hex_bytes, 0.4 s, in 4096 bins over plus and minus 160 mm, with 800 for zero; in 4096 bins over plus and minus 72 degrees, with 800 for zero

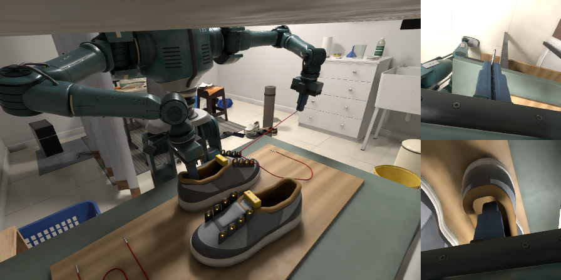R -66 355 489, 12 99 9, -53 -1 85, 0. L 370 305 880, -9 99 12, 61 14 -78, 3. Base. Camera 447, -2 45 89, 100 6 0

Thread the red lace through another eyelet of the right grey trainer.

800800800800800800FFF88A7F47FA80980780BFFF800800800
